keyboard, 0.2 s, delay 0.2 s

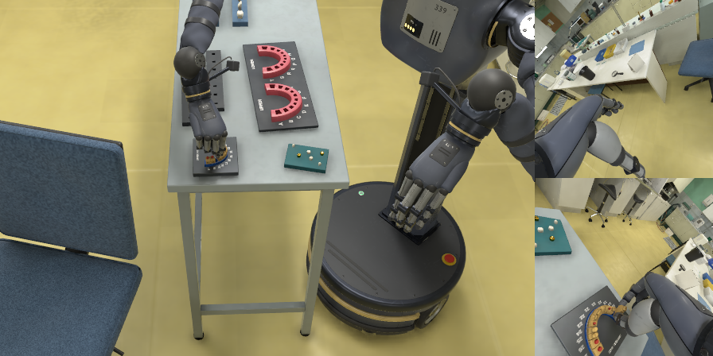R -92 1117 1070, -1 100 -1, 45 0 -89, 3, tips 15 34 124, 16 60 125, 7 44 68, -10 41 61, -21 40 55. L 287 844 701, 0 100 0, 73 0 69, 96, tips 15 12 123, 21 -106 124, 4 -106 125, -13 -107 122, -28 -104 102. Base. Camera 1178, 2 75 66, 100 -3 0

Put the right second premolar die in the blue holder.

R> f3 k2 e1 j2 x2
